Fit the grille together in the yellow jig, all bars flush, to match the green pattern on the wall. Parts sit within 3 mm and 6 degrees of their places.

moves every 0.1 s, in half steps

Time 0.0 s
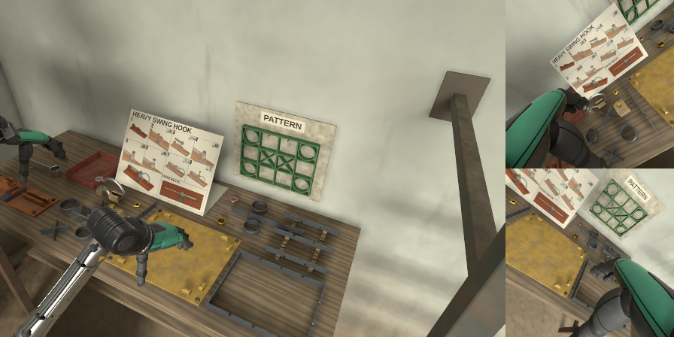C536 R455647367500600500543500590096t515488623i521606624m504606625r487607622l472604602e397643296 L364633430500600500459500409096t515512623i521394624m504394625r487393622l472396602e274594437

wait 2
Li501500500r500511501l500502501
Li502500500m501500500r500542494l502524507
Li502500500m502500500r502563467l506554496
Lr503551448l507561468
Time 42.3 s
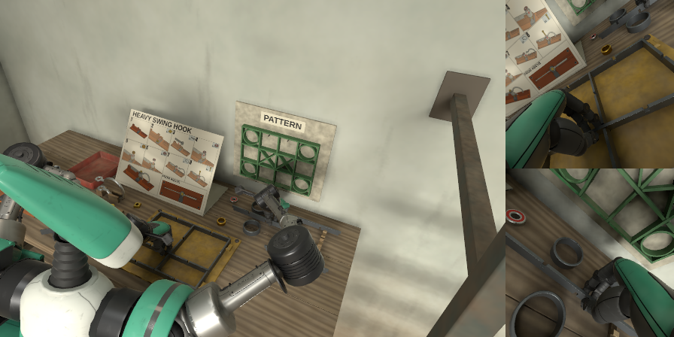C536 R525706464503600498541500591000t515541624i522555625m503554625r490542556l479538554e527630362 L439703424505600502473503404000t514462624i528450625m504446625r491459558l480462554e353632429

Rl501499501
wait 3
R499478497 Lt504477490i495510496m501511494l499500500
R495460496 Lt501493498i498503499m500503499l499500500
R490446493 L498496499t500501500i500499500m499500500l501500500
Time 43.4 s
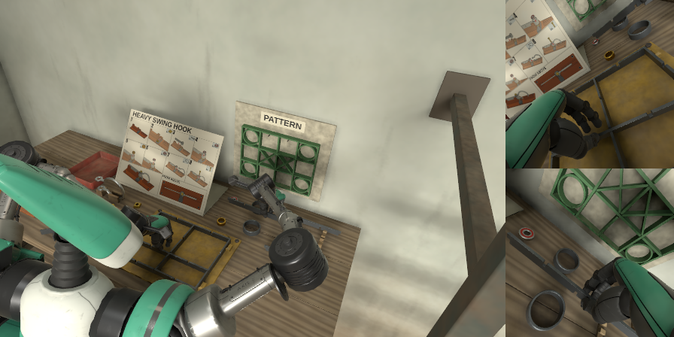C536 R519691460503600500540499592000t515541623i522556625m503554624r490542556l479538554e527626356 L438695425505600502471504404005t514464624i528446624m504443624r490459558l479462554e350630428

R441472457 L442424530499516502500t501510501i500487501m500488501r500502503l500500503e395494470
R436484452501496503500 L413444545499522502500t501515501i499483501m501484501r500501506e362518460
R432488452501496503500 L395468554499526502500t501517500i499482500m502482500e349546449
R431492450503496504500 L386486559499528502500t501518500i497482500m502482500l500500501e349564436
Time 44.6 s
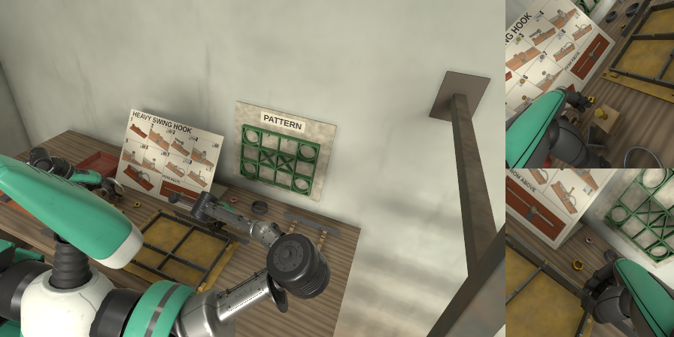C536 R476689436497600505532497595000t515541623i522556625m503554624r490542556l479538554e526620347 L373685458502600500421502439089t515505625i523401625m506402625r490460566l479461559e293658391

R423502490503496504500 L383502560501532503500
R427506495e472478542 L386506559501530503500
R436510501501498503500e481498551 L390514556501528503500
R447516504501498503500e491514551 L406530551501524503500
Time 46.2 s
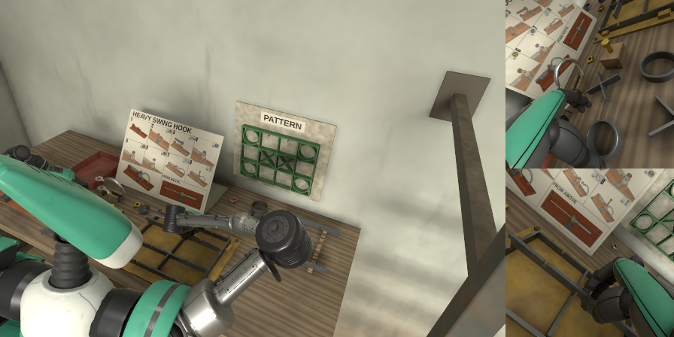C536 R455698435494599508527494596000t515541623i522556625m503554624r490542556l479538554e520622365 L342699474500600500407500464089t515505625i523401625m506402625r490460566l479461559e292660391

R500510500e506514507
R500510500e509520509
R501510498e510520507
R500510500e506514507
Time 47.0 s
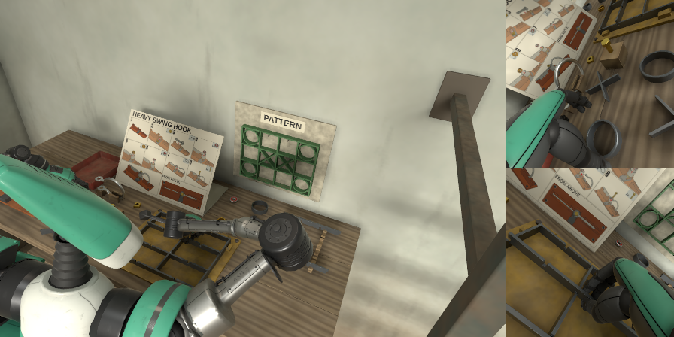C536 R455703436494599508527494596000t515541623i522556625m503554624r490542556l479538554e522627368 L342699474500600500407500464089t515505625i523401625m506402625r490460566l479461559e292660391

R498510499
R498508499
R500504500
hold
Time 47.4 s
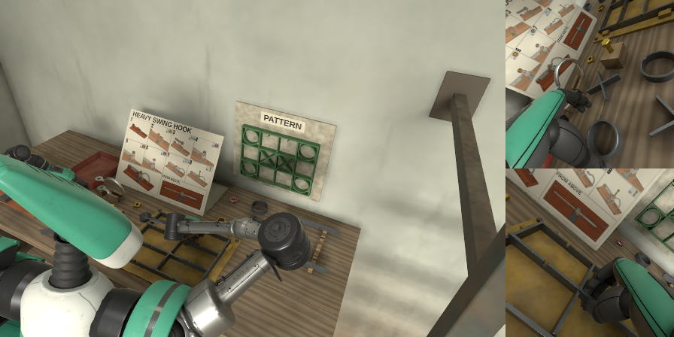C536 R455705436494599508527494596000t515541623i522556625m503554624r490542556l479538554e522627369 L342699474500600500407500464089t515505625i523401625m506402625r490460566l479461559e292660391

hold
hold
hold
hold
R500500500
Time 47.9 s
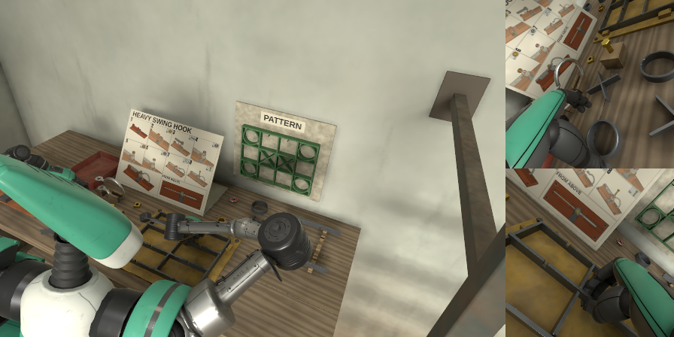C536 R455705436494599508527494596000t515541623i522556625m503554624r490542556l479538554e522627369 L342699474500600500407500464089t515505625i523401625m506402625r490460566l479461559e292660391

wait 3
Rt501519492i499489496m501490495l500500501
Rt500505498i500497499m500498499l500500501
R501496498t500499500i500501500m500501500l501500500
R501490498t500499500i499501500m500501500l501500500
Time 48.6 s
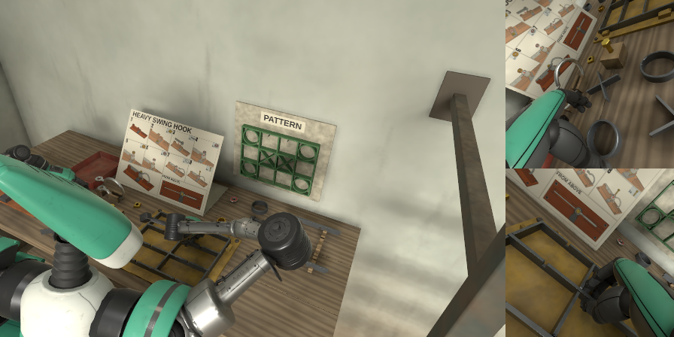C536 R455705436494599508527494596001t515539624i522557626m503555625r490543556l479538555e522628369 L342699474500600500407500464089t515505625i523401625m506402625r490460566l479461559e292660391

R508468502t500499500i499502500m500502500
R522444506t500498500i500502500m500502500
R557440516500502500500t500492500i500507500m500507500r500499502l500500501
R592452525498502499500t500488500i501510500m501511501r500497503l500501503
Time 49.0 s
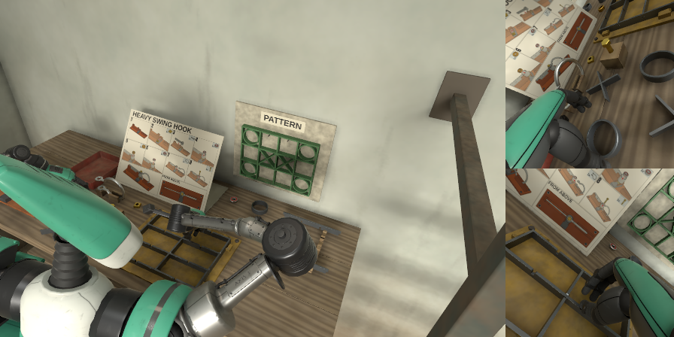C536 R460696437494599509528493596008t515536624i522561626m503558625r490542556l479538555e525626362 L342699474500600500407500464089t515505625i523401625m506402625r490460566l479461559e292660391

R617472533496504498500i501508500m502510501r500498506l500500503
R626484537496504498500i502504500m502506500r500499504e539544445
R628492538497506496500m502502500r500500503l500500502
R630494539497506496500m501501500r500500502
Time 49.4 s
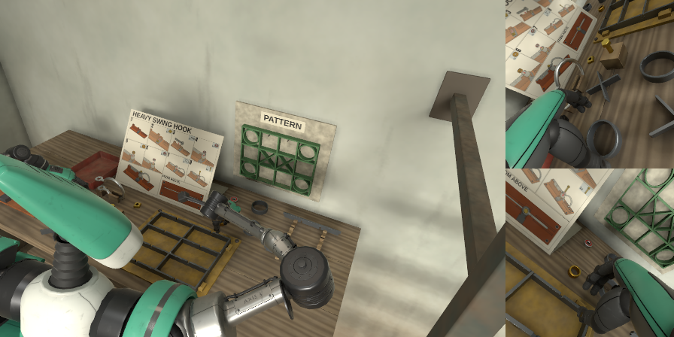C536 R485692444495600506531495595027t515526624i524568626m505568625r490540562l479538558e533634350 L342699474500600500407500464089t515505625i523401625m506402625r490460566l479461559e292660391

R630494539497506496500r500500502
R630494539496506498500r500500502l500501501
R628494538496506498500r500500502
R631494537497506496500r500500502
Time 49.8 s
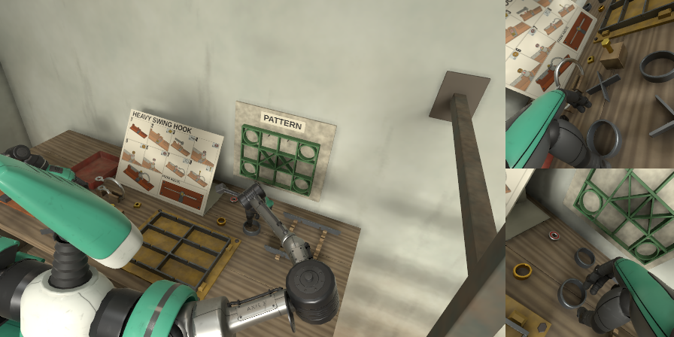C536 R511691452496600504534498594027t515526624i524568626m506568625r490540564l478539559e535638347 L342699474500600500407500464089t515505625i523401625m506402625r490460566l479461559e292660391

R630494539497506496500e501510512
R630492539497506496500e498508523
R628494538497506496500
R626496537499506497500
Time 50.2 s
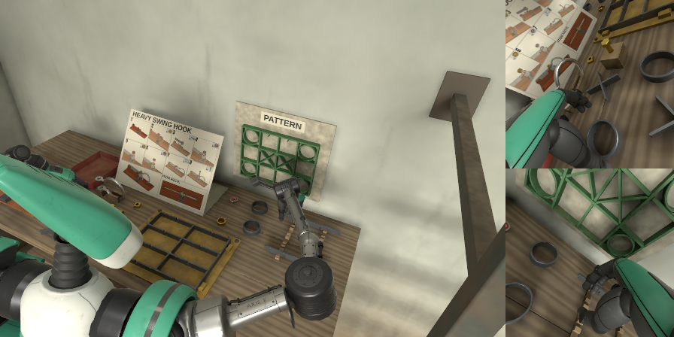C536 R535690458498600501537499593027t515526624i524568626m506568625r490540566l478539560e535639351 L342699474500600500407500464089t515505625i523401625m506402625r490460566l479461559e292660391

R618502536499504497500
R604512533499504497500
R575528524
R544538514
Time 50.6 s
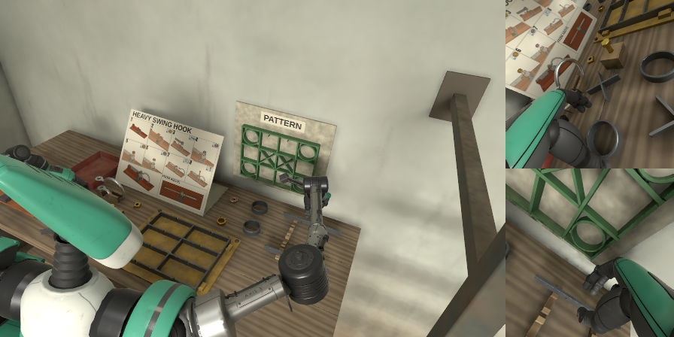C536 R559693465499600500540501591027t515526624i524568626m506568625r490540566l478539560e533641360 L342699474500600500407500464089t515505625i523401625m506402625r490460566l479461559e292660391

R519530507
hold
hold
hold
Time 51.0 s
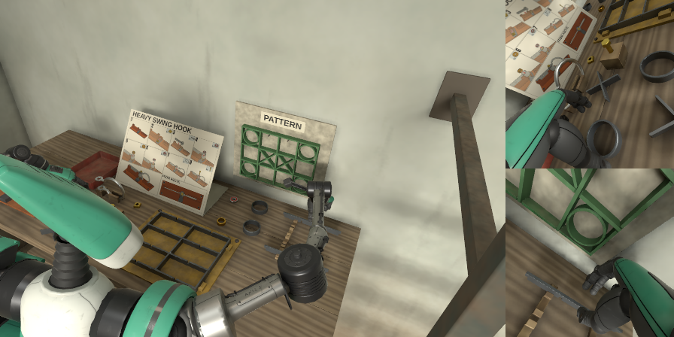C536 R562697466500600500540500591027t515526624i524568626m506568625r490540566l478539560e532643362 L342699474500600500407500464089t515505625i523401625m506402625r490460566l479461559e292660391

hold
R498512495t500502500i500497500m500497500
R498526490t500504500i500494500m500495500
R499534488500502500500
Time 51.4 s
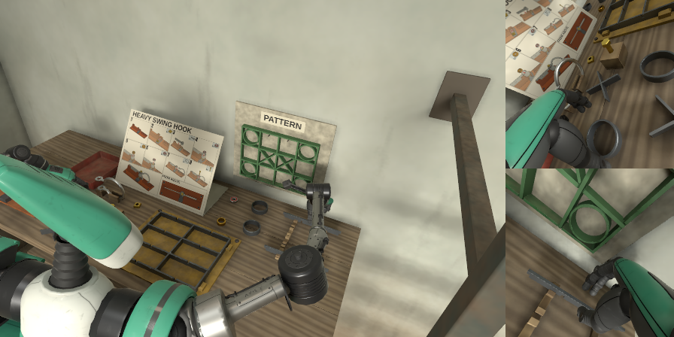C536 R561699466500600500541500591023t515527624i524566626m506566625r490540566l478539560e533643361 L342699474500600500407500464089t515505625i523401625m506402625r490460566l479461559e292660391

R501534494t500503501i500494500m500495500
R499526497t500503500i500494500m500495500
R498516499t500504500i500494500m500495500
R500506500t500505500i500494500m500495500
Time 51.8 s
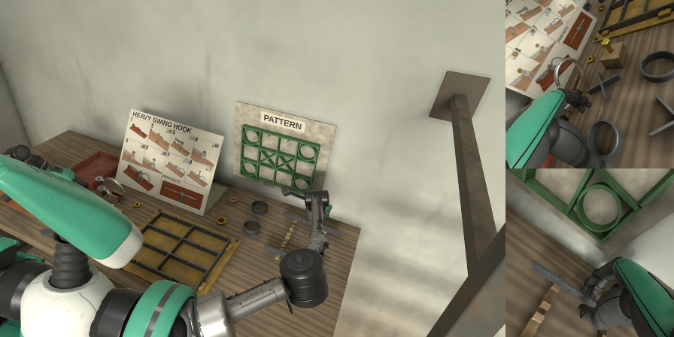C536 R561705465500600500541500591012t515531624i524558626m506559625r490540566l478539560e534645360 L342699474500600500407500464089t515505625i523401625m506402625r490460566l479461559e292660391

Ri500494500m500495500
Rt500504500i500499499m500495500
Rt500505500m501497500
Rt499505500m500500499
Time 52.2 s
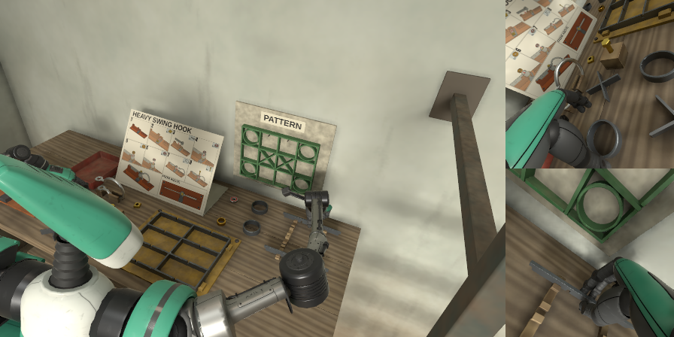C536 R561705465500600500541500591004t516537624i524556625m506555626r490540566l478539560e534645360 L342699474500600500407500464089t515505625i523401625m506402625r490460566l479461559e292660391

Rt499505500
Rt500504498i499498499m500496498
Rt502513494i498492497m500490496r500501498l501500498
Rt503522490i497488496m499485494r500500497
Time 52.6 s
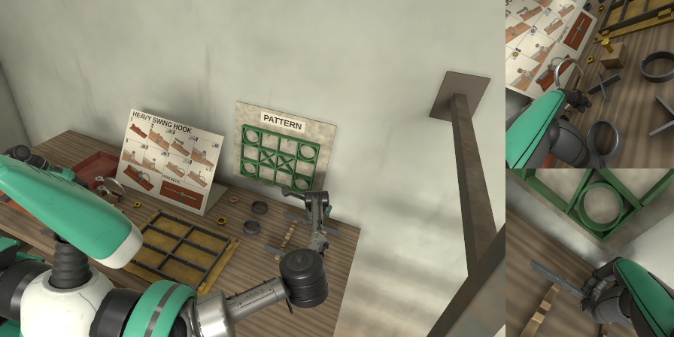C536 R561705465500600500541500591001t515540624i524556625m507556625r490540565l479539559e534645360 L342699474500600500407500464089t515505625i523401625m506402625r490460566l479461559e292660391

Rt503525489i497487495m498485493l501501497
Rr500500497
Rr500500497l501500498
Rr500500497l500500498
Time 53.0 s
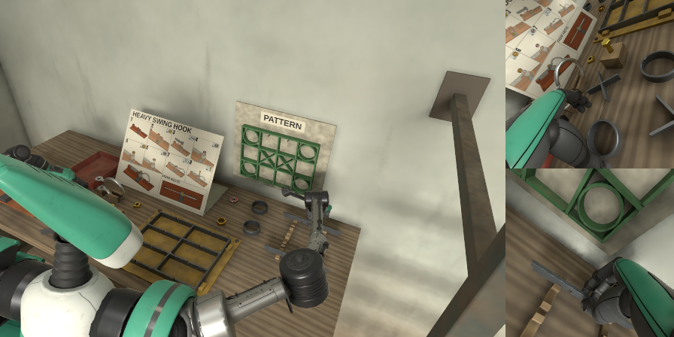C536 R561705465500600500541500591000t514540624i523554625m503554626r490540562l479540556e534645360 L342699474500600500407500464089t515505625i523401625m506402625r490460566l479461559e292660391

Rl501498498
hold
hold
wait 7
R491470496500498500500
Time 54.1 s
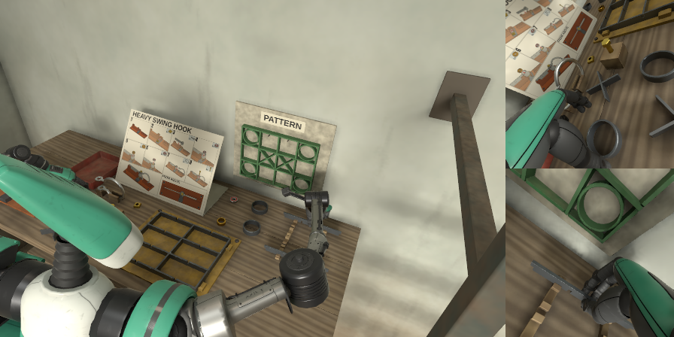C536 R561705465500600500541500591000t514540624i523554625m502554626r491540560l480538554e534645360 L342699474500600500407500464089t515505625i523401625m506402625r490460566l479461559e292660391

R477444492500494500500
R441432485501484498500
R407446476501476498500
R384466474500466500500
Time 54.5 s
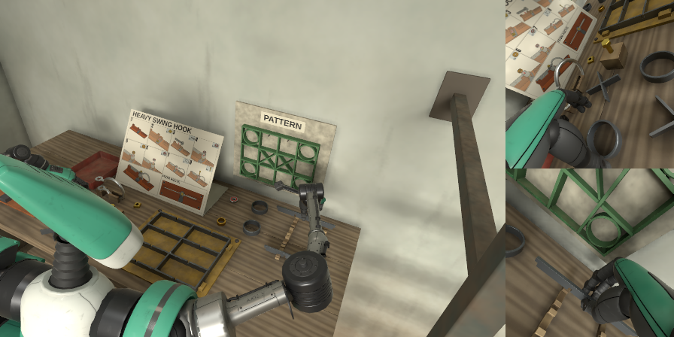C536 R551695462501600501532499595000t515540624i523555625m503553625r491540560l480538554e535641355 L342699474500600500407500464089t515505625i523401625m506402625r490460566l479461559e292660391

R376482473499462502500e511504463
R370490472499456502500e509508471
R368494471499454502500e506506483
R369494469499452502500e502502490
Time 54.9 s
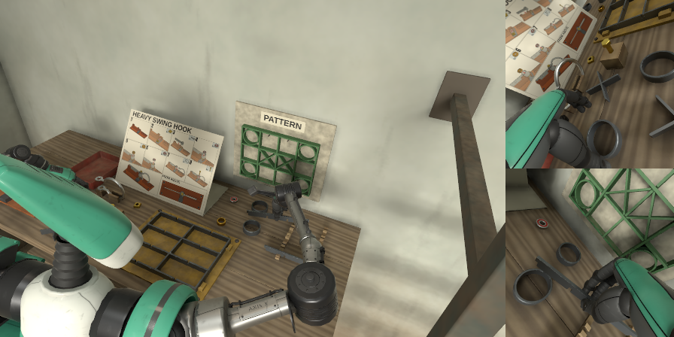C536 R529693458500600501508499600000t515540624i523555625m503553625r491540560l480538554e536642348 L342699474500600500407500464089t515505625i523401625m506402625r490460566l479461559e292660391

R369492469499450502500e501498494
R369494469500448500500e497496505
R368492471500446500500e495494515
R366494470499446502500
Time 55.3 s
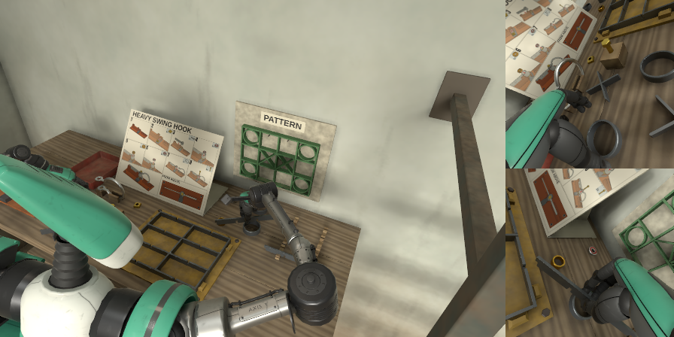C536 R500692451501600501469500595000t515540624i523555625m503553625r491540560l480538554e536641349 L342699474500600500407500464089t515505625i523401625m506402625r490460566l479461559e292660391

R368494471499446502500
R368496471499448502500
R368494471499448502500
R368494471499450502500
